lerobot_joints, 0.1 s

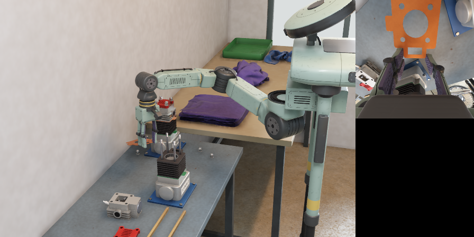R joints 47 101 -81 94 104 -95 85, 754 29 151, 0 7 -100, -59 -80 -5, 47. Torso joints 603. Base. Camera 188 1638 992, 24 -88 -40, -97 -25 -3
{"j1.pos": 46.6, "j2.pos": 101.0, "j3.pos": -80.6, "j4.pos": 93.6, "j5.pos": 104.0, "j6.pos": -95.5, "j7.pos": 85.4, "grip.pos": 39, "t1.pos": 602.9, "forward.pos": 0.0, "left.pos": 0.0, "turn_left.pos": 0.0}

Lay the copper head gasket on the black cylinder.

{"j1.pos": 47.0, "j2.pos": 101.7, "j3.pos": -75.9, "j4.pos": 94.4, "j5.pos": 106.1, "j6.pos": -98.8, "j7.pos": 66.2, "grip.pos": 32, "t1.pos": 602.6, "forward.pos": 0.0, "left.pos": -0.1, "turn_left.pos": 0.0}
